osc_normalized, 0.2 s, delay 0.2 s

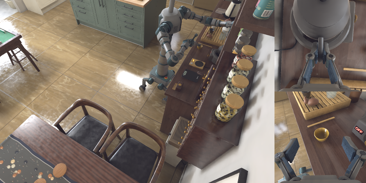R 338 79 1044, 27 87 -41, 95 -30 -2, 96. L 624 182 1066, 6 -46 -89, -99 -15 1, 8. Base. Camera 713 -1602 2268, -35 48 -81, 82 58 -1

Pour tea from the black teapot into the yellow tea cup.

[0.000, 0.000, 0.000, 0.000, 0.000, 0.000, -0.99, -0.005, 0.002, 0.036, 0.000, 0.000, 0.000, 0.99, 0.000, 0.000, 0.000]
